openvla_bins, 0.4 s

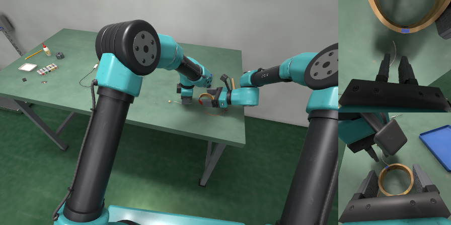R 192 -77 839, -83 -5 55, 43 -69 58, 74. L 84 -65 855, 0 64 77, -6 77 -64, 22. Camera 1497, 0 -64 -77

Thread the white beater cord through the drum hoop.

127 128 128 128 128 128 186 127 140 142 128 128 128 53
